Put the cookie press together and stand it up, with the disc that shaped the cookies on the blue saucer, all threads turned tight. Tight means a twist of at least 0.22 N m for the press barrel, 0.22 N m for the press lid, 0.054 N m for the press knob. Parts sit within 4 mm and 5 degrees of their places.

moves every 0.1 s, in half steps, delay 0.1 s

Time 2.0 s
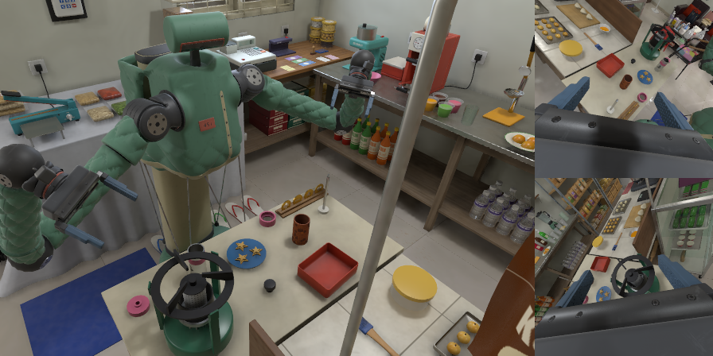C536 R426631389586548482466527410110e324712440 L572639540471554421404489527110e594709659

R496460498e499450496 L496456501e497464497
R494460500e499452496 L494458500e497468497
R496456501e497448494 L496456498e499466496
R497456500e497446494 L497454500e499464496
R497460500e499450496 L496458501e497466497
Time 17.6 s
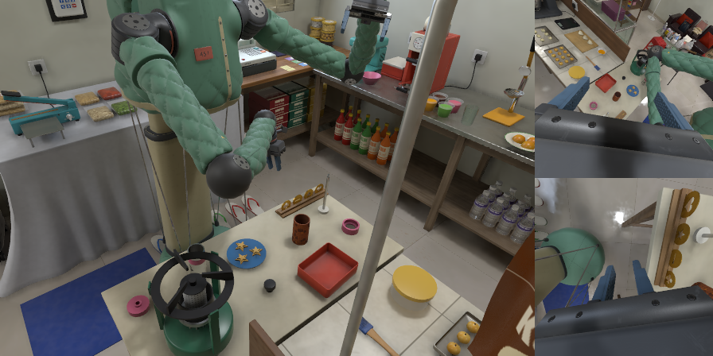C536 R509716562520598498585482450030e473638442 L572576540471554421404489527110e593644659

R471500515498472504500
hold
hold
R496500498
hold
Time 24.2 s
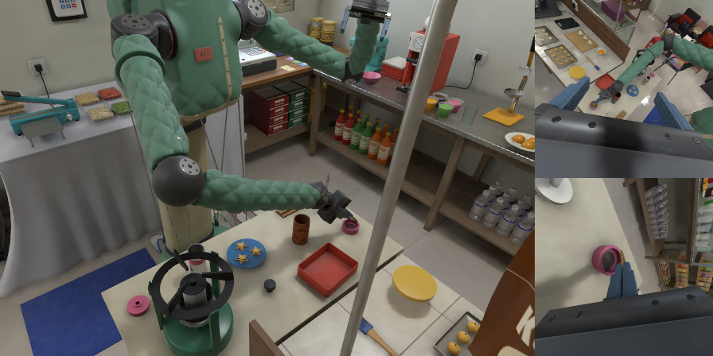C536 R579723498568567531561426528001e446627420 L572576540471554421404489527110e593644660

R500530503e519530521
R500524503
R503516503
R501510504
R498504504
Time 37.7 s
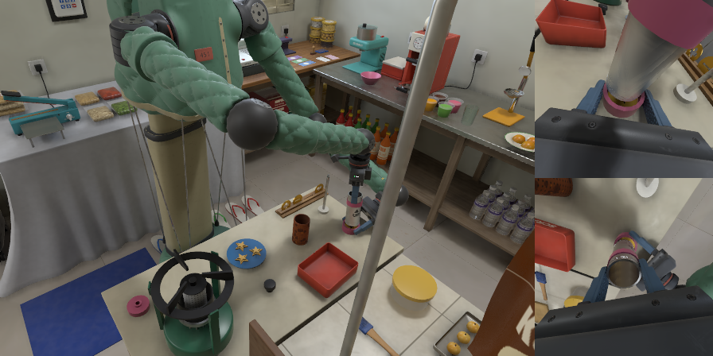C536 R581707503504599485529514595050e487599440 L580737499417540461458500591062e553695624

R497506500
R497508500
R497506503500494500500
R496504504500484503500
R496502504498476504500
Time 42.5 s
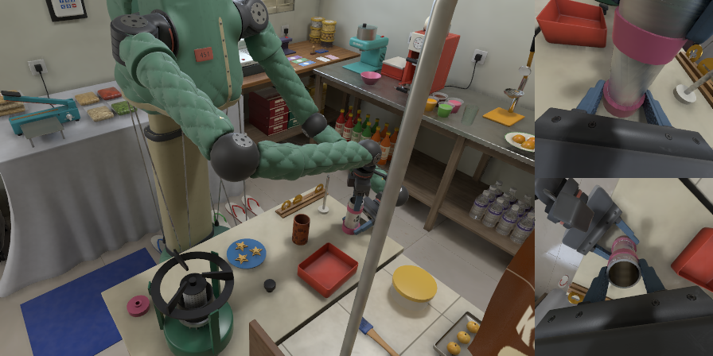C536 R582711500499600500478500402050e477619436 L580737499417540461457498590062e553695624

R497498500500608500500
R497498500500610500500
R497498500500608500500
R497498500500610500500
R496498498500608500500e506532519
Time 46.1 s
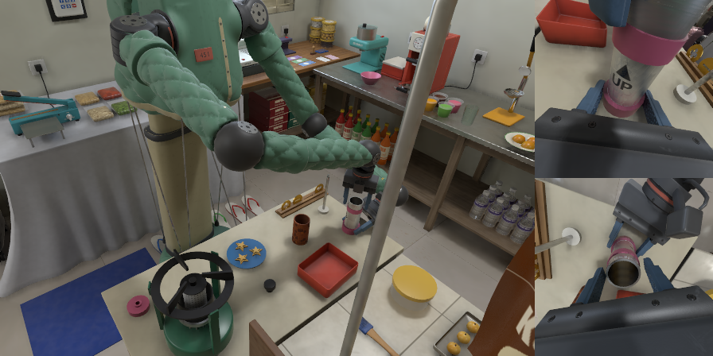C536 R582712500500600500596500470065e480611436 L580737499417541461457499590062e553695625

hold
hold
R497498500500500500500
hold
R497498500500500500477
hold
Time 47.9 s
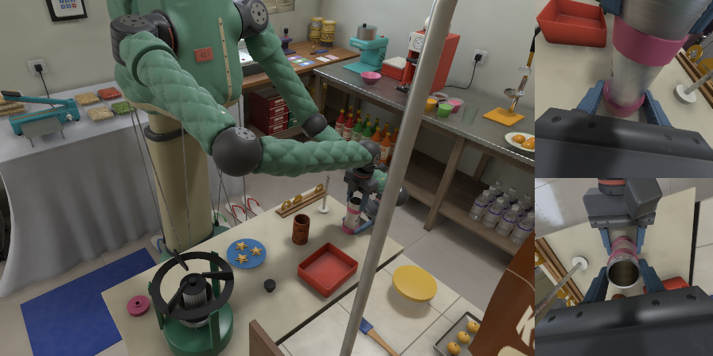C536 R582712500500600500549500413050e479615436 L580737499417540461457498590062e553695624

R497498500500610500500e506528516
R497498500500612500500
R499498501500612500500
R499498501500610500500
R497498500500610500500
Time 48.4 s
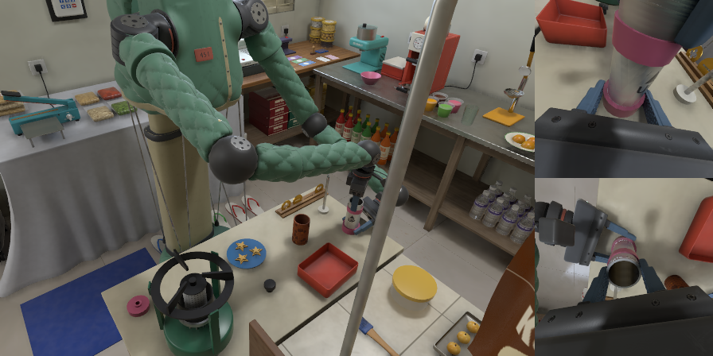C536 R582712500500600500450500413050e476621436 L580737499417540461457498590062e553695624

R497498500500610500500
R497498500500612500500
R497498500500612500500
R497498500500610500500e506536522
R497498500500602500500
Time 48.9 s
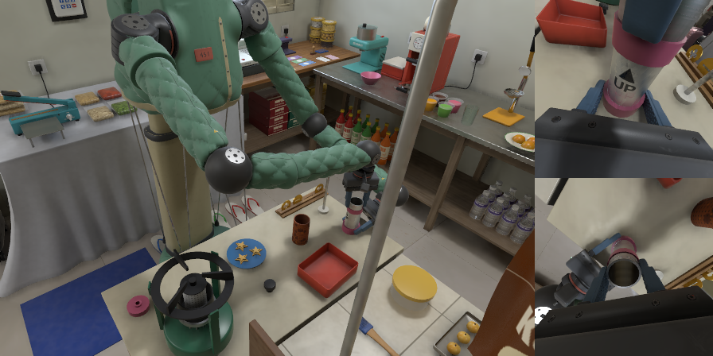C536 R582712500500600500400500500050e473630437 L580737499417541462457498590062e553695624

R497498500500588500500
R497498500500560500500
R497498500500528500500
hold
hold
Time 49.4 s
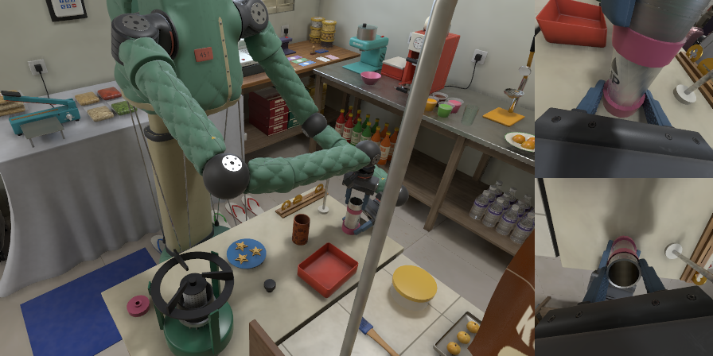C536 R582712500500600500415500553050e471635439 L580737499417541461457498590062e553695624

hold
hold
R496496501
hold
hold
R497494500500500500515
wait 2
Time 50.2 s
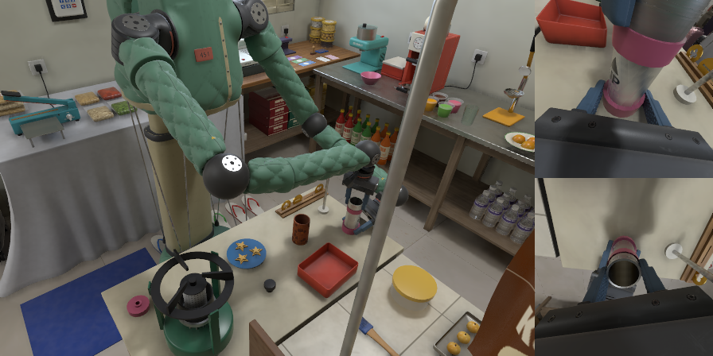C536 R582712500500600500415500553054e471635439 L580737499417541461457499590062e553695624

R496498501
hold
R497498500500480500500
R497498500500452500500
R497498500500424500500e524478508
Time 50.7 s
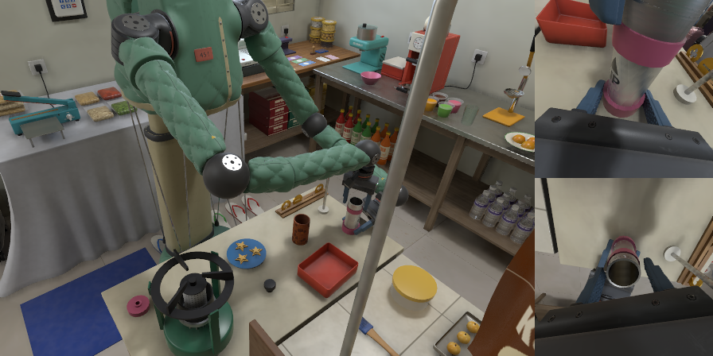C536 R582712500500600500410500544065e472635438 L580737499417541461457499590062e553695624

R497498500501406499500
R497496500501398499500
R497498500500396500500
R496498501500394500500
R499498501500394500500
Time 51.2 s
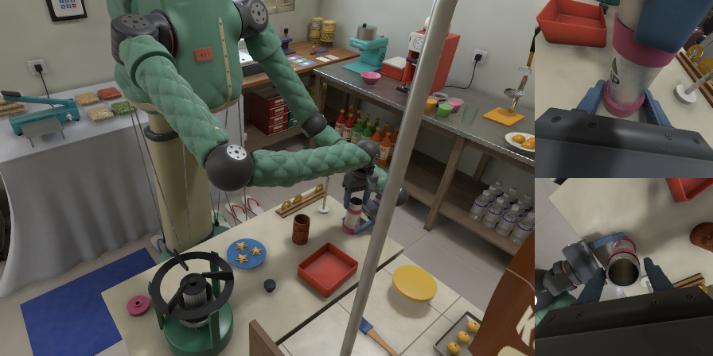C536 R582712500500600500410500456065e474627437 L580737499417541461457499590062e553695624

R497498500500394500500
R497496500500394500500e525478513
R497496500500392500500
R497498503500394500500
R497498500501394499500
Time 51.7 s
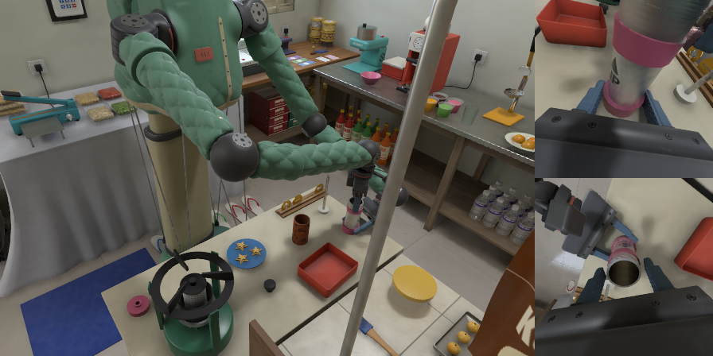C536 R582712500499600500488500401065e477619436 L580737499417541461457499590062e553695624

R497498500501396499500
R496498498500396500500
R497496500500392500500
R497498500500394500500
R496500501500394500500
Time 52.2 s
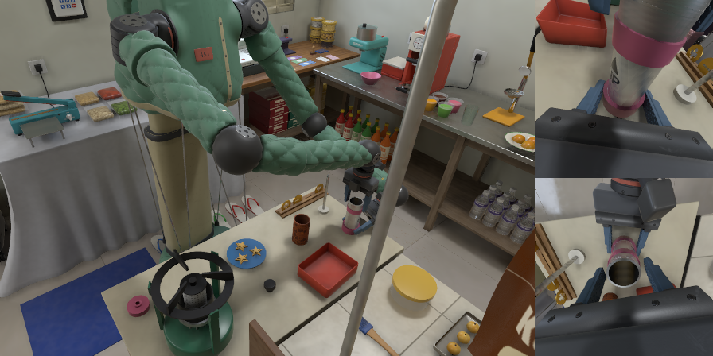C536 R582712500500600500577500436065e479614436 L580737499417541461457499590062e553695624

R497498500500402500500e523490517
R497496500500416500500
R497496500500446500500
R497498500500476500500
R497498500
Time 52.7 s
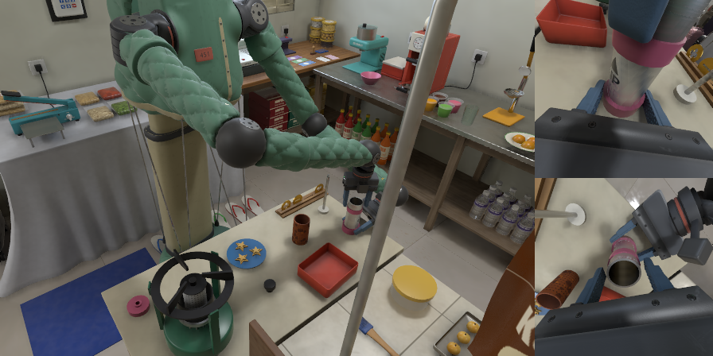C536 R582712500500600500600500503065e481609436 L580737499417541461457499590062e553695624

hold
R496498501500502500477
hold
R497498500
hold
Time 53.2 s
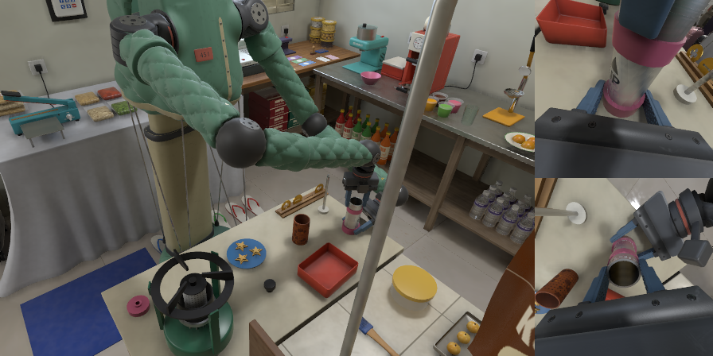C536 R582712500500600500600500503050e481609436 L580737499417541461457499590062e553695625

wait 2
R497498500499500499490
R497498500499520499500
R497498500501550499500
R497498500501580499500
R497498500500600500500
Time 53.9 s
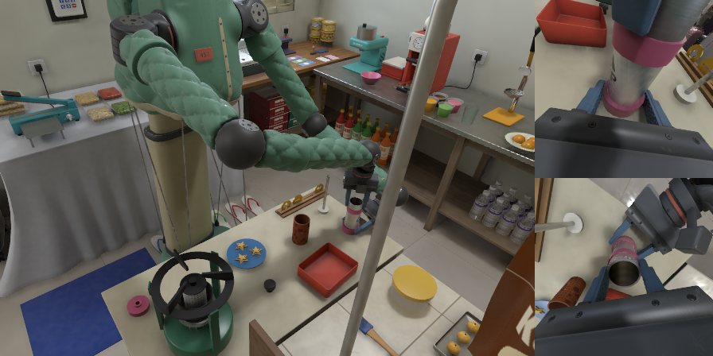C536 R582712500500600500598500479050e480610436 L580737499417541461457498590062e553695624

R497498500500610500500
R497498500499612499500
R497498500499610499500
R497498500500614500500e506530516
R497498500500612500500
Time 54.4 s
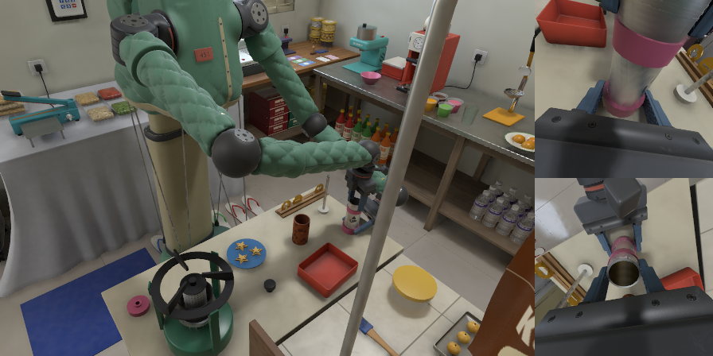C536 R582712500500600500533500406049e478616436 L580737499417540461457499590062e553695624

R497498500500612500500
R496500501500612500500
R496498501499612501500
R496498501499606501500
R497498500500594500500
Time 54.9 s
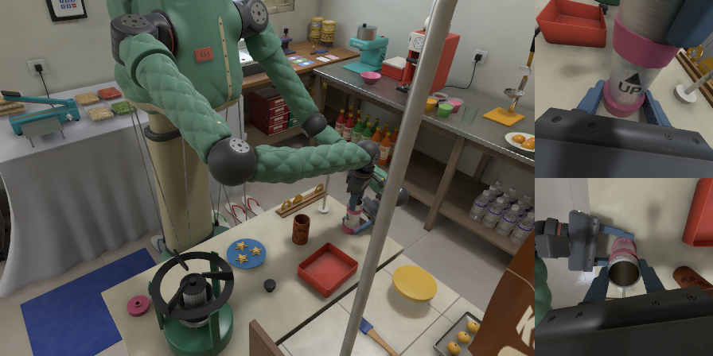C536 R582712500500600500435500424049e476623436 L580737499417540461457499590062e553695624

R497498500500582500500e512524519
R497498500500568500500
R496498501500558500500
R496498501500548500500
R497498500501542501500
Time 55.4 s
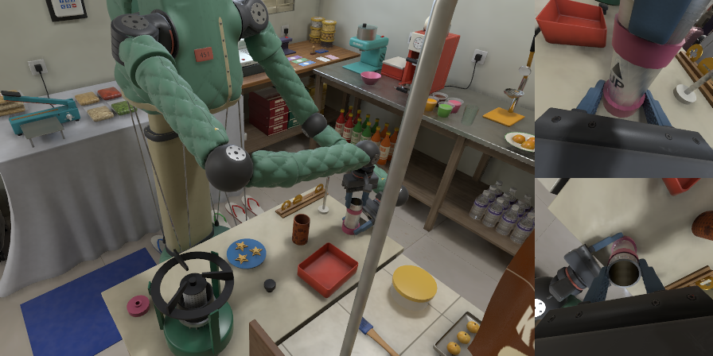C536 R582712500501600500402501481049e474628437 L580737499417540461457499590062e553695624

R497498500501538501500
R496498501500534500500
R496498501500530500500
R497498500501526501500
R497498500501524501500
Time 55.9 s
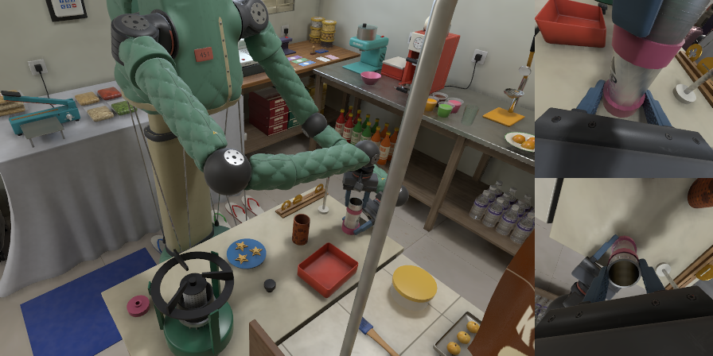C536 R582712500501600500401501512049e473631437 L580737499417540462458499591062e553695624

R497498500500518500500
hold
hold
R496498501500502500515
hold
hold
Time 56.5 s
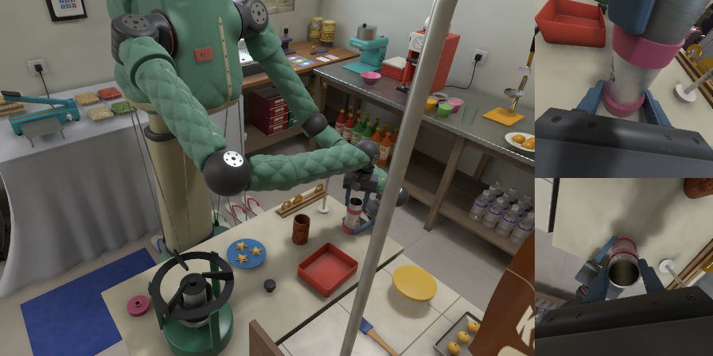C536 R582712500501600500402501521049e472632437 L580737499417540462458499591062e553695624

hold
hold
hold
R497492500
R497470500
R497452500500498500500
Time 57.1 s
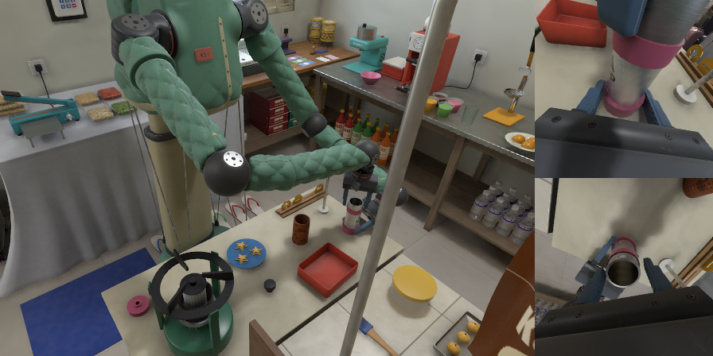C536 R582712500500600500402500522064e472632437 L580737499417540461457499590062e553695624

R493454504499492499500
R487466512497480494500
R472474528495456486500e502482493
R461472543493434480500
R453470556488420478500
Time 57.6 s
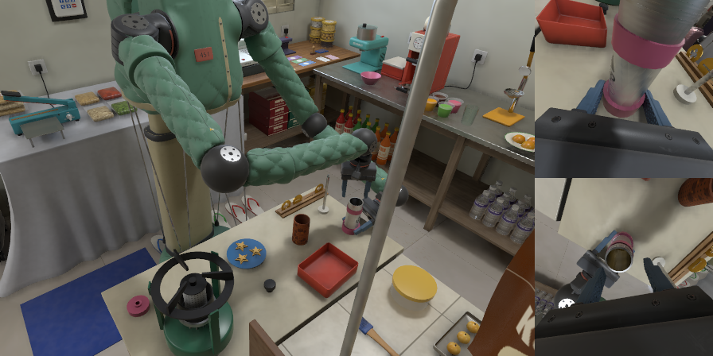C536 R579702503506600498400506505064e471626434 L580737499417540461457499590062e553695624

R449470560484412479500
R446468562478408482500e509456492
R443470559475408487500e519448497
R445474552474414492500e524448503
R447482543471422494500e528450507
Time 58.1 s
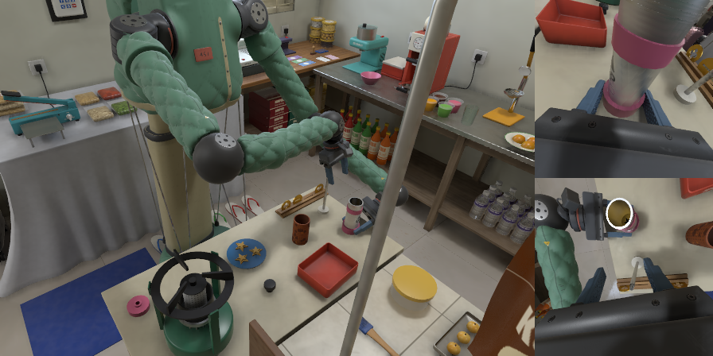C536 R566694519526596495431515429064e469614429 L580737499417541461457499590062e553695624

R460492528476440497500e528458510
R474500518483460499500
R485500508492482500500
hold
hold
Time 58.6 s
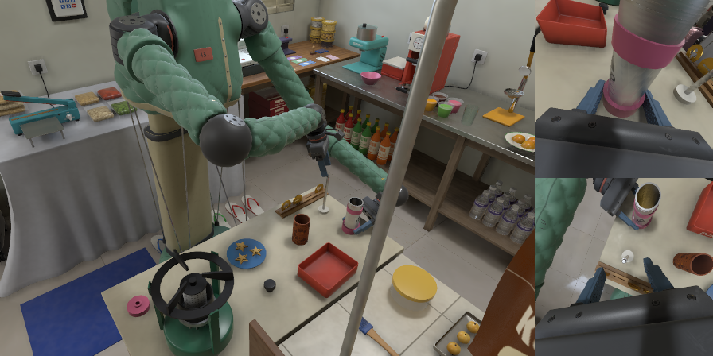C536 R557692526532594491473500404064e473604429 L580737499417540461457499590062e553695624

hold
R504522499500500500475
R511544498
R513548496
R512542495
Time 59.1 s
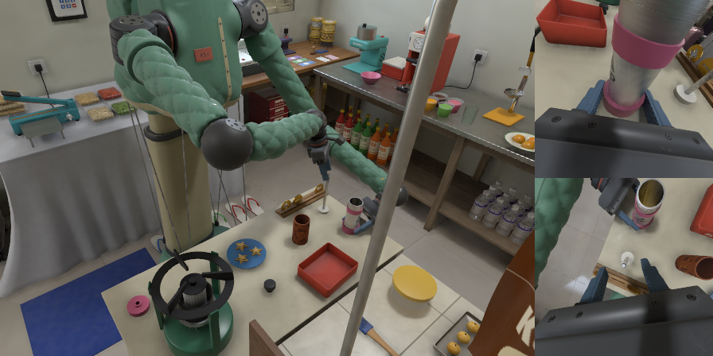C536 R559698525532594491473500404046e474607430 L580737499417540461457499590062e553695624

R510538496e513526518
R509532498e515520516
R504520499
hold
hold
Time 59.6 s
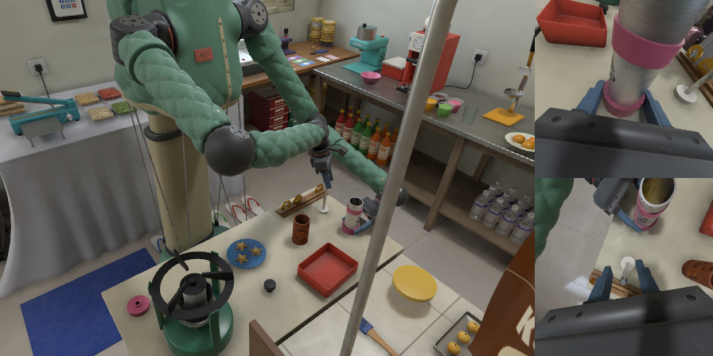C536 R562707525532594491473500404039e475612432 L580737499417540461457499590062e553695624

R497498500500500500460
hold
hold
hold
hold
hold
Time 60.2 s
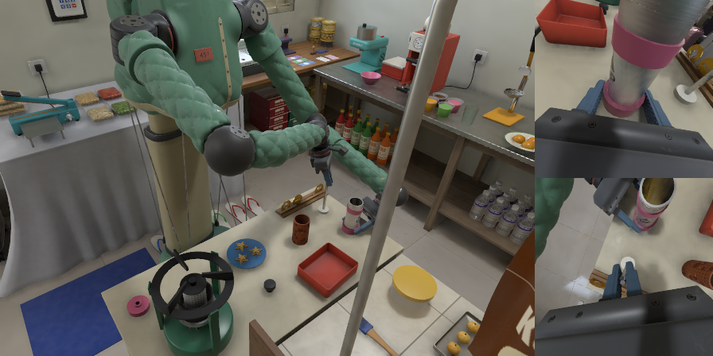C536 R562707524532594491473500404009e475612432 L580737499417540461457499590062e553695624

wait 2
R499468499
R503438494
R517416480500498503500e509444495
R532402463501496510500
R541392455502496520500
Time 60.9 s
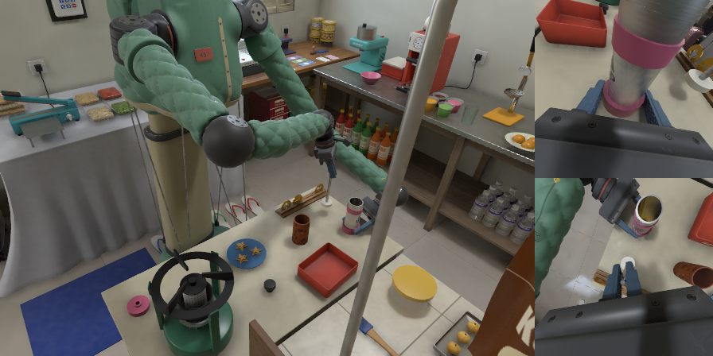C536 R565693521530595491474500403009e475605430 L580737499417540461457499590062e553695624

R538396455503496524500
R539404457498494518500
R540422458494492508500e525450515
R546448459489488494500 Le507496478
R549474459485486481500
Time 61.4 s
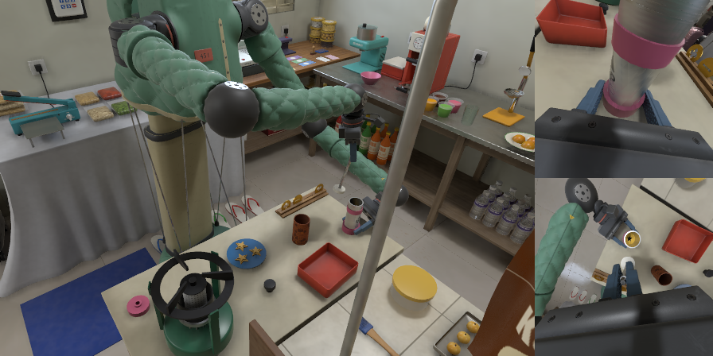C536 R577669509517598491480494402009e477585430 L580737499417540461457499590062e553696625

R538494468487488479500
R522514480490490482500
R510510491
R501502499499498496500
hold
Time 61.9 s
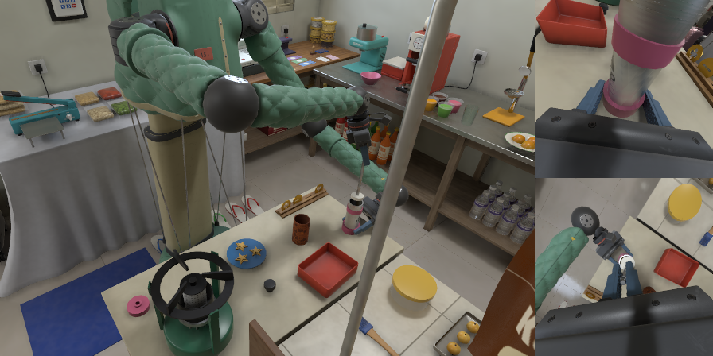C536 R585669503531594485487488402009e476582430 L580737499417540461457499590062e553695624

hold
hold
R494502500
R496506498
R497508500
R497506500
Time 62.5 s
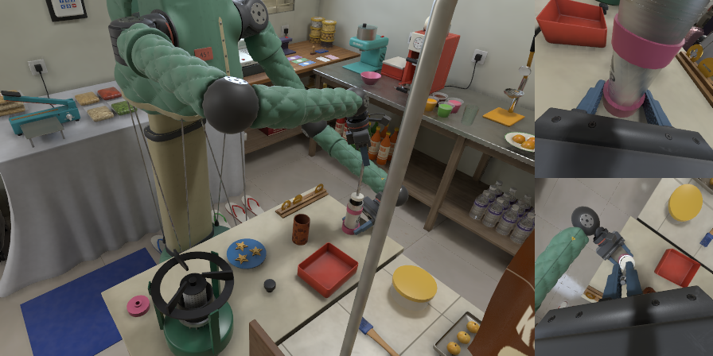C536 R585670503531594485488488402009e476583429 L580737499417540461457499590062e553695624

R496506501
R496506501
R496508501
R496508501
R497506503
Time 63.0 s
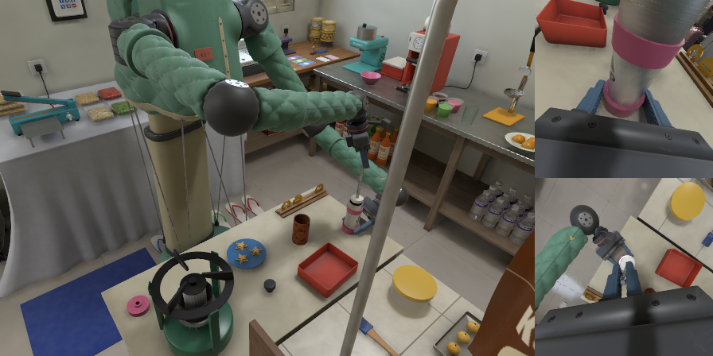C536 R585672503531594485488488402009e477584430 L580737499417540461457499590062e553695624

R496502504
R497502503
R496502498503500500500
R495502494507500499500
R495500491509500498500
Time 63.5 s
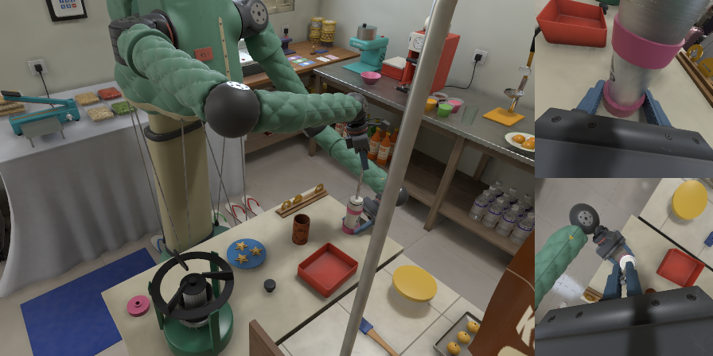C536 R585674504531594485488489401009e477586430 L580737499417540461457499590062e553695624

R495500491507500499500
R496500493507500499500
R498502491507500499500
R498502491507500499500
R495504491506500497500
